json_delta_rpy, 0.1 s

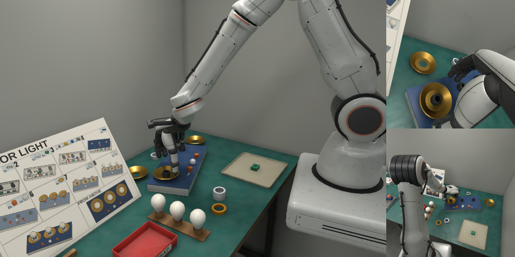R 622 -26 97, 2 -2 -100, 76 -65 3, 108, tips 22 2 177, 34 131 178, 9 131 178, -14 57 94, -30 55 84. Base. Camera 151 775 594, 39 -84 -37, -91 -41 -1

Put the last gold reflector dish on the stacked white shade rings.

{"arm": {"position": {"x": 2.3, "y": 2.1, "z": -6.8}}}
